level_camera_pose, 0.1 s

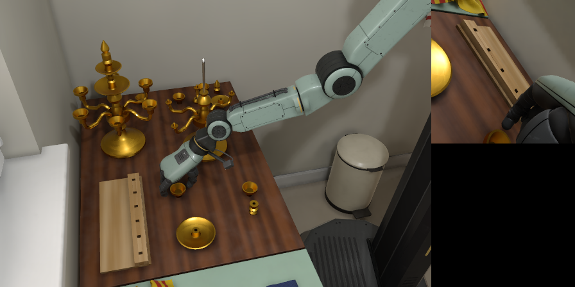R -114 974 855, -12 98 18, -88 -2 -47, 41, tips 19 15 149, 20 97 150, 8 52 89, -13 49 80. Base. Camera 1009, 0 68 74, 100 0 0
R472743464488598518412498453041t500500500i500500500m500500500r500500500 B500500500

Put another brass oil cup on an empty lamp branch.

R472743464488598518412498453037t500504500i500497500
